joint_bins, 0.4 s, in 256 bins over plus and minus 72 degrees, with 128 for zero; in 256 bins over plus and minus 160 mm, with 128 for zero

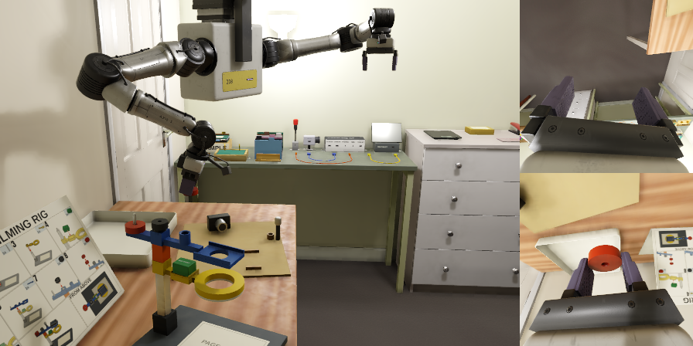R joints 34 87 -75 129 65 -78 13, 229 -439 259, -27 -16 -95, 57 -82 -2, 46. L joints 103 53 -87 101 -79 97 -26, 522 280 592, 4 -7 -100, -97 -25 -2, 94. Torso joints 735. Base. Camera 1199 -1383 691, -57 77 -28, 81 59 0

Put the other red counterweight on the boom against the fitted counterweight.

132 137 135 111 136 129 84 103 128 128 128 128 128 128 128 255 128 128 128 128
